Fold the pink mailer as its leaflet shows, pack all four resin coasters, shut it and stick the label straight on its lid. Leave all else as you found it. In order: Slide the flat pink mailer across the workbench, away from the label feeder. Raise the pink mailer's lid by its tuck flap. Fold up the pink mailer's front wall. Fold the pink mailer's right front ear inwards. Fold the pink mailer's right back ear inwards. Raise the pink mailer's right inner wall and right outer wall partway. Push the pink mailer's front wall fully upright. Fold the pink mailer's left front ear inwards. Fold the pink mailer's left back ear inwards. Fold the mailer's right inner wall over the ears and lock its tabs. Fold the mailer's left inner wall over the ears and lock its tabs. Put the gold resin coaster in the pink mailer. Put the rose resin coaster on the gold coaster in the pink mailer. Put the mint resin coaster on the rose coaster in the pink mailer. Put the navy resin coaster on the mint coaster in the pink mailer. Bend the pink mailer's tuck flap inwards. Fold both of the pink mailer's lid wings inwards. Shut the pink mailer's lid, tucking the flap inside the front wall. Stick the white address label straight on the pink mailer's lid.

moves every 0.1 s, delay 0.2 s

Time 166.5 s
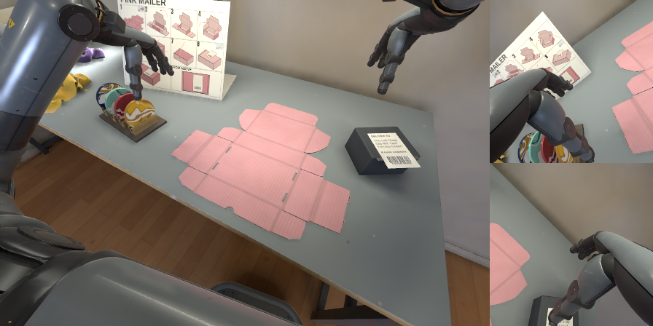C552 R572554354500600500530500595096t517487622i529606624m506607625r482607621e614539264 L444563361501600500470500405096t517513622i529394623m506393625r482393621e387572288 E518551

hold
R500498500 L500498500
R500494500e500494500 L500494500e500494500
R500488500e500487500 L500488500e500488499
R500482499e500482500 L500482499e500482499
R500477499e500479500 L500478499e500478500
R500473500e499476501 L500473500e500475502
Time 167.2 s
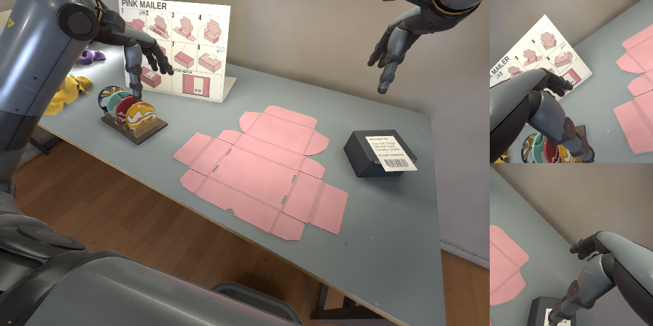C552 R572554354500600500530500595096t517487622i529606624m506607625r482607621e614540264 L444563361501600500470500405096t517513622i529394623m506393625r482393621e387573289 E518551

R500474500e499476501 L500474500e500476502
R500478500e500479500 L500478500e500479501
R500480500e500480500 L500479500e500480500
R500480500e500479500 L500479500e500479500
R500480500e500479500 L500479500e500479500
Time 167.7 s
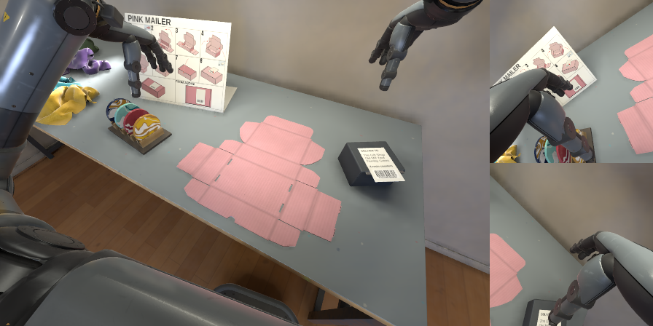C552 R571552354500600500530500595096t517487622i529606624m506607625r482607621e614539264 L444562361501600500470500405096t517513622i529394623m506393625r482393621e387572289 E518551

R500479500e500479500 L500479500e500480500
R500479500e500480500 L500479500e500480500
R500480499e500480500 L500480500e500480499
R501480499e501479499 L500480500e500479499
R501478500e500478499 L500478499e500478500
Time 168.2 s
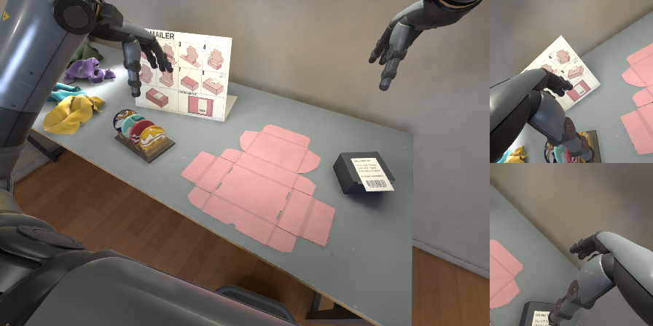C552 R571552354500600500530500595096t517487622i529606624m506607625r482607621e614539264 L444561362501600500470500405096t517513622i529394623m506393625r482393621e387572289 E518551

R500480500e500480500 L500480499e500480500
R500481500e500481500 L500481500e500481500
R500481500e500481500 L500482500e500481500
R500484500e501483500 L500484500e500483499
R500490500e501486499 L500489500e500487497
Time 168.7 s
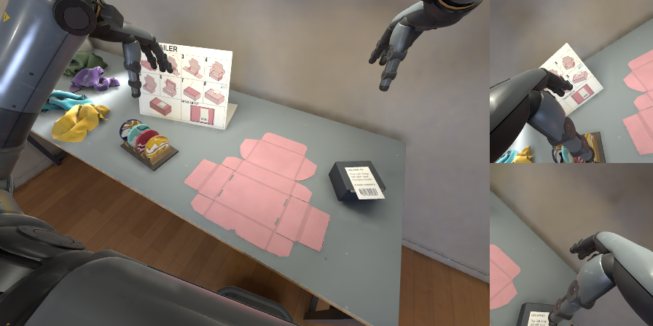C552 R572552354500600500530500595096t517487622i529606624m506607625r482607621e614539264 L444562361501600500470500405096t517513622i529394623m506393625r482393621e387572289 E518551

R500496500
hold
hold
hold
hold
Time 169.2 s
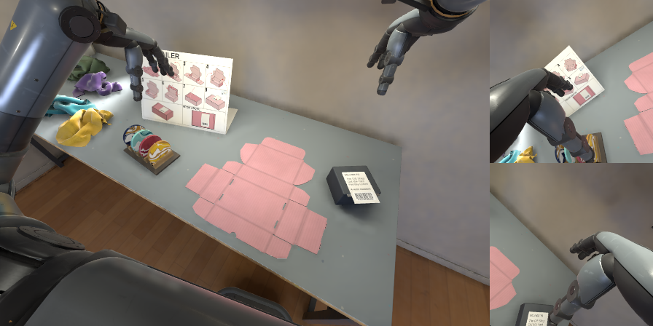C552 R572554354500600500530500595096t517487622i529606623m506607625r482607621e614539264 L444564361501600500470500405096t517513622i529394623m506393625r482393621e387572288 E518551

hold
B500500495
B500500487
B500500476
R502500499 L502499500 B500500466
B500500457
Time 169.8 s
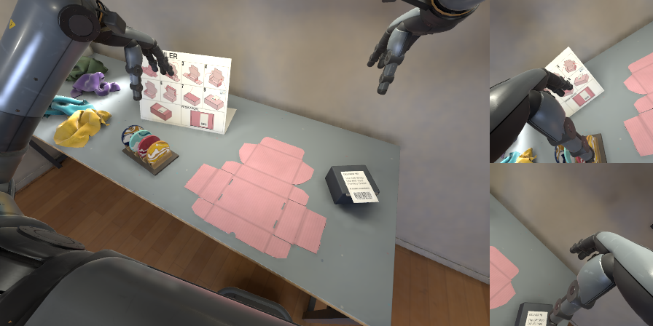C552 R572554354500600500530500595096t517487622i529606624m506607625r482607621e615539264 L444564361501600500470500405096t517513622i529394623m506393625r482393621e388572288 E518551

B500500449
R501499499 B500500442
L501500500 B500500436
B500500431
R501500499 B500500426
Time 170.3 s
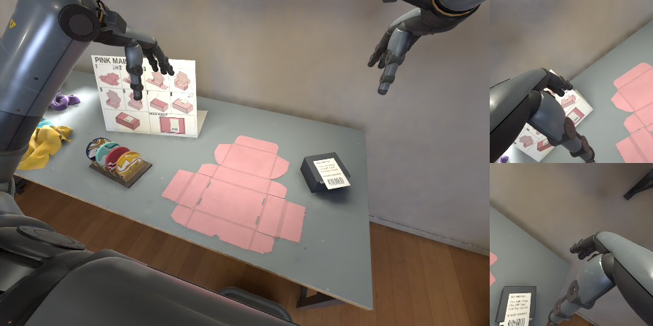C552 R572554354500600500530500595096t517487622i529606623m506607625r482607621e614539263 L444563362501600500470500405096t517513622i529394623m506393625r482393621e387572289 E518551

B500500422
B500500420
B500500419
B500500418
B500500419
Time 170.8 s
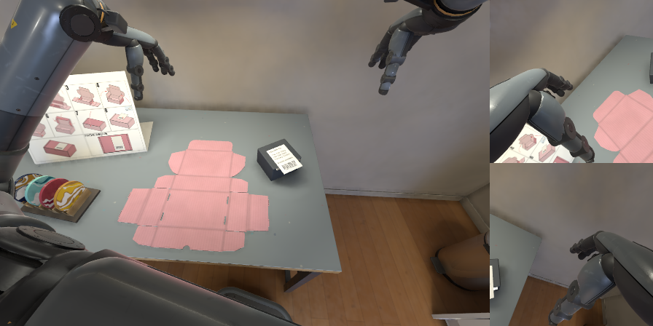C552 R572554354500600500530500595096t517487622i529606623m506607625r482607621e615539263 L444564362501600500470500405096t517513622i529394623m506393625r482393621e387572289 E518551

B500500422
B500500425
B500500430
B500500435
B500500442
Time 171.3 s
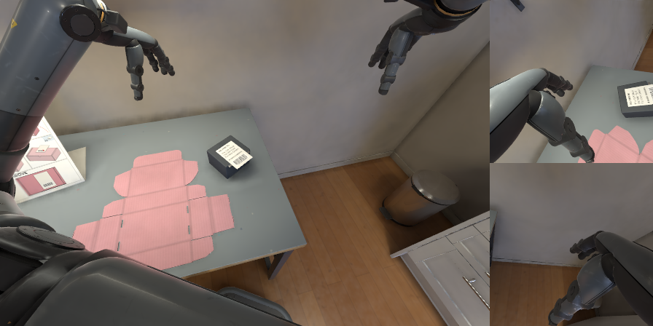C552 R572554354500600500530500595096t517487622i529606623m506607625r482607621e614539263 L444563362501600500470500405096t517513622i529394623m506393625r482393621e387571289 E518551

B500500449
B500500458
B500500467
R498499501 L498500499 B500500476
B500500485
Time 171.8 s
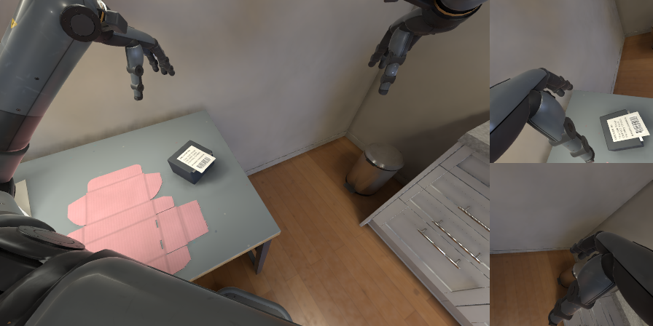C552 R572554354500600500530500595096t517487622i529606623m506607625r482607621e614539263 L444563362500600500470500405096t517513622i529394623m506393625r482393621e387571289 E518551

R498500501 L498500500
B494500499
B484500501
R499498497 B473500500
B463500500
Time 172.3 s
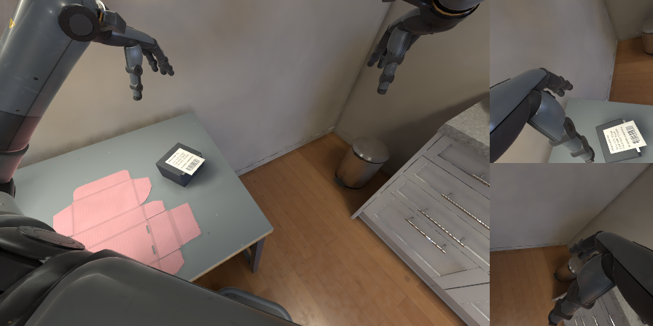C552 R571554354500600500530500595096t517487622i529606623m506607625r482607621e614539263 L444564361500600500470500405096t517513622i529394623m506393625r482393621e387572288 E518551

B454500500
B446500500
B440500500
B436500500
B434500499
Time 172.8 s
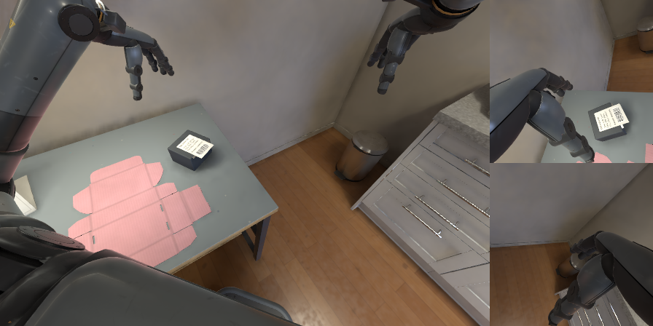C552 R571554354500600500530500595096t517487622i529606623m506607625r482607621e614539263 L444563361501600500470500405096t517513622i529394623m506393625r482393621e387572288 E518551

B434500499
B436500499
B440500500
B446500500
B453500500
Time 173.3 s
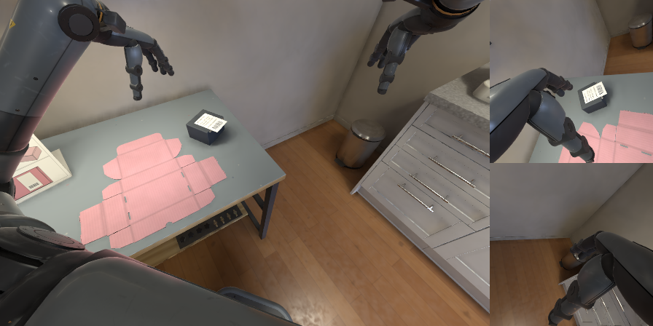C552 R572554354500600500530500595096t517487622i529606623m506607625r482607621e614539264 L444563362501600500470500405096t517513622i529394623m506393625r482393621e387572289 E518551

B461500500
B471500500
B482500500
hold
B499500505
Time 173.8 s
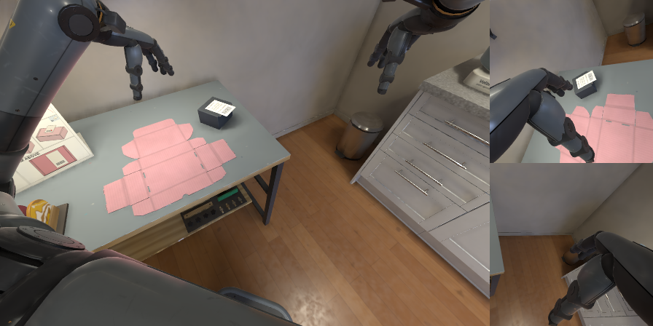C552 R572553354500600501530499595096t517487622i529606623m506607625r482607621e615539265 L444563362501600500470501405096t517513622i529394623m506393625r482393621e387572289 E518551

B500500515
B500500528
R497498498 L497499497 B500500540
B500500549
L498500500 B500500557
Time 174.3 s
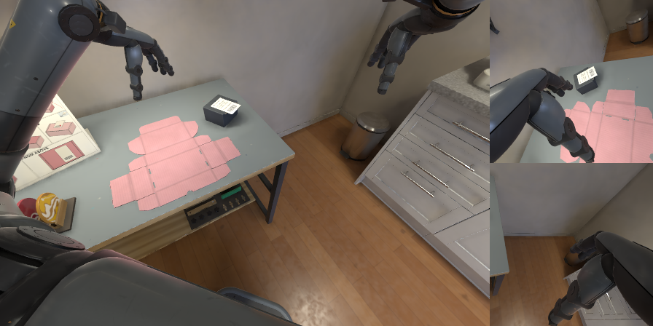C552 R571554354500600500530500595096t517487622i529606623m506607625r482607621e614539263 L443563361500600500470500405096t517513622i529394623m506393625r482393621e386572288 E518551

R499501501 L499500501 B500500564
B500500570
B500500574
B500500577
R499499500 L499500499 B500500580
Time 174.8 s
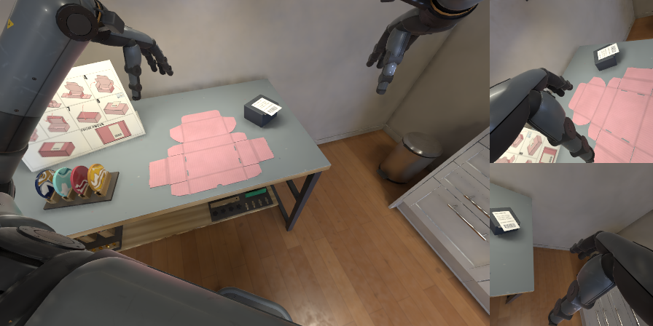C552 R571554354500600500530500595096t517487622i529606623m506607625r482607621e614539264 L443563361500600500470500405096t517513622i529394623m506393625r482393621e387572288 E518551

B500500580
B500500578
B500500574
B500500569
B500500563
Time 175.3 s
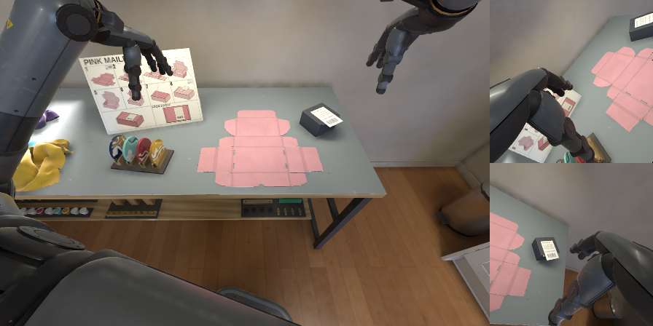C552 R571554354500600500530500595096t517487622i529606623m506607625r482607621e614539264 L443563361501600500470500405096t517513622i529394623m506393625r482393621e387572288 E518551

B500500555
R501500499 B500500547
L502500500 B500500537
R502500499 B500500526
B500500515
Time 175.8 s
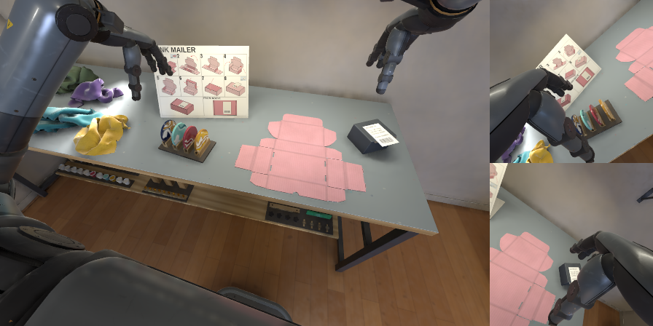C552 R571554354500600500530500595096t517487622i529606623m506607625r482607621e614539264 L443563361501600500470500405096t517513622i529394623m506393625r482393621e387572288 E518551

R503500499 L502499500
R502500499
hold
hold
hold
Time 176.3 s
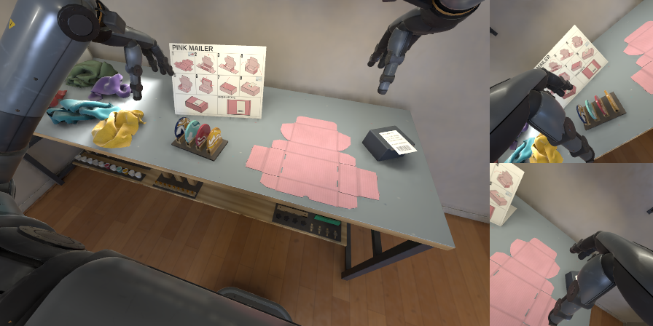C552 R572554354500600500530500595096t517487622i529606623m506607625r482607621e614539264 L444563361501600500470500405096t517513622i529394623m506393625r482393621e387572288 E518551

hold
E492499
E477496
E466494
E470495
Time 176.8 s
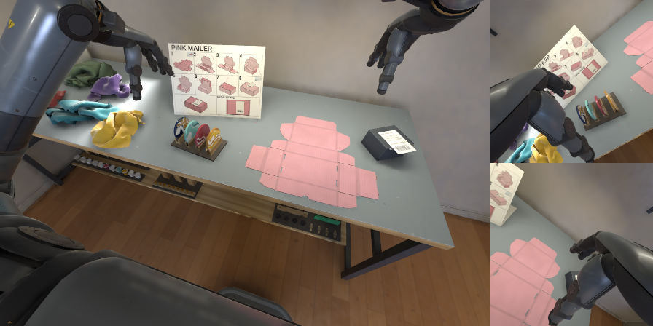C552 R571554355500600500529500596096t517487622i529606623m506607625r482607621e614539264 L443563361501600500471500404096t517513622i529394623m506393625r482393621e387572288 E517551

hold
hold
hold
hold
hold
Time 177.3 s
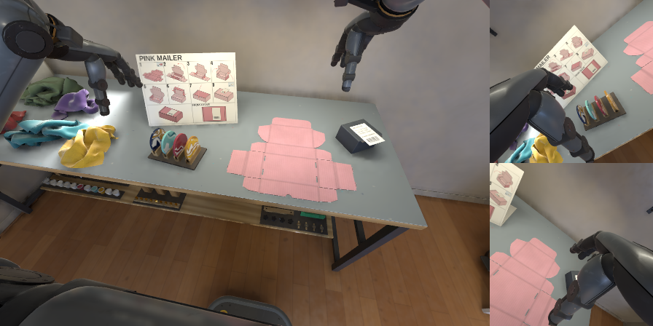C551 R554554362500600500517500599096t517487622i529606623m506607625r482607621e609540278 L427564353501600500483500401096t517513622i529394623m506393625r482393621e380572273 E510550

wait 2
R499501500500500501500
R496503500500500503500
R492507500500501506500
R487511500499502510500e501505500
R481514500498503514500e503505497
R476515500498504519500e502508499
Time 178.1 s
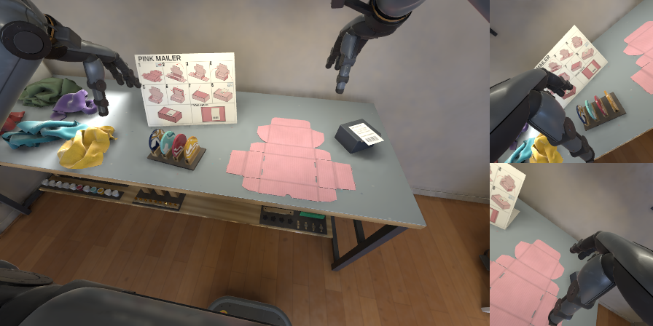C551 R551557363493600500517501598096t517487622i529606623m506607625r482607621e609541279 L426564352501600500483500401096t517513622i529394623m506393625r482393621e380572272 E510550

R471514499498505524500e503512498
R465510499497506528500e502512499
R461504499496508532500e502512498
R459495500495510537500e502511498
R459486501493511541500e502514498
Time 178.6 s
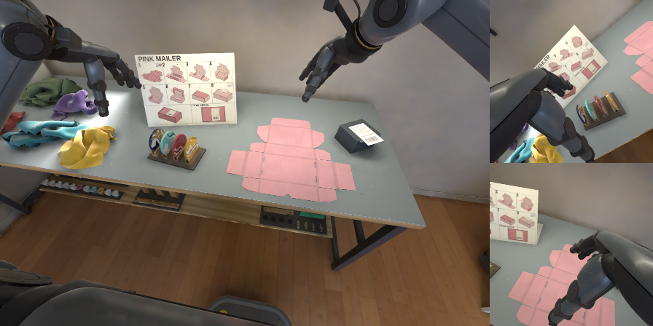C551 R534563362452588497523515596096t517487622i529606623m506607625r482607621e610546278 L426564352501600500483500401096t517513622i529394623m506393625r482393621e380572272 E510550

R462476503491512544500e501513499
R467469505488514547500e500513500
R475464508485515550500e501514498
R485460511481516553500e501515497
R498459516478516556500e500515498
